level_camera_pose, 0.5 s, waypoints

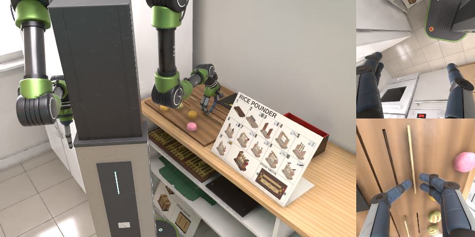R 141 927 1454, -12 99 -9, -78 -15 -61, 15, tips 0 -17 145, 12 16 147, -12 16 147. L -489 864 1194, -3 97 25, 12 25 -96, 126, tips 0 75 145, 12 -74 147, -12 -74 147. Base. Camera 987, -1 56 83, 100 2 0
R535732614488599491422485439015t500500500i500500500m500500500 L378716549497597525512525404126t500500500i500500500m500500500 B500500500

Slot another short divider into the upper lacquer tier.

R535738613487599490422484439016i500501500m500501500
